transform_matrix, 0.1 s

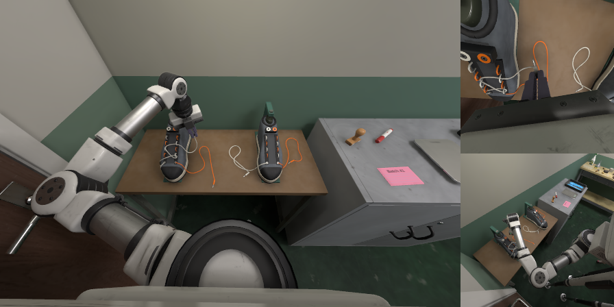R 720 162 150, 10 -8 -99, 38 -92 12, 5. Base. Camera 246 1 601, 63 1 -77, 1 -100 0
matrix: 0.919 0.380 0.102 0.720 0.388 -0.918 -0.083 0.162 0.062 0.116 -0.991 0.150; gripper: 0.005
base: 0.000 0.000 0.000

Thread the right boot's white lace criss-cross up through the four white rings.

matrix: 0.743 0.649 0.164 0.694 0.670 -0.721 -0.178 0.191 0.003 0.242 -0.970 0.159; gripper: 0.000
